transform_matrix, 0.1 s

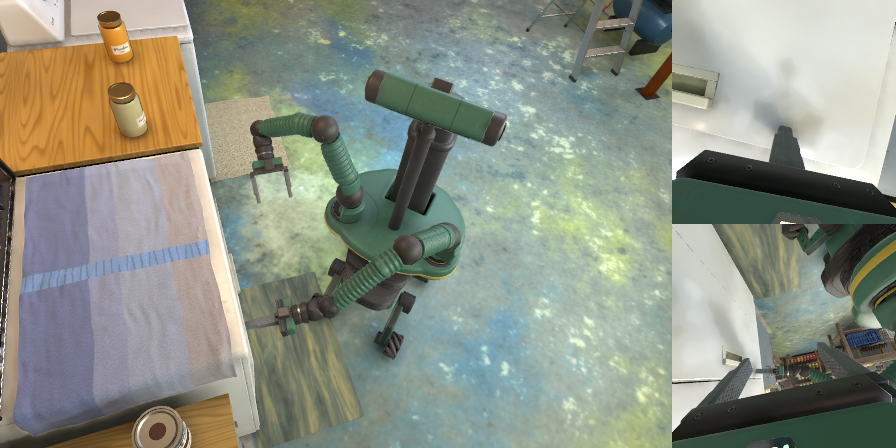R 219 -434 739, 60 60 -54, -71 70 -1, 110. L 681 -249 699, 61 -77 -18, 78 62 1, 0. Base. Camera 1152 149 2112, -55 -19 -81, -45 89 10
right matrix: -0.374 -0.710 0.597 0.219 -0.384 0.704 0.597 -0.434 -0.844 -0.005 -0.536 0.739; gripper: 0.110
left matrix: -0.106 0.784 0.611 0.681 0.143 0.620 -0.771 -0.249 -0.984 0.005 -0.178 0.699; gripper: 0.000
base: 0.000 0.000 0.000

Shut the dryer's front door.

right matrix: -0.376 -0.710 0.595 0.220 -0.383 0.704 0.598 -0.435 -0.844 -0.003 -0.537 0.738
left matrix: -0.104 0.784 0.611 0.689 0.136 0.620 -0.772 -0.257 -0.985 0.003 -0.172 0.699
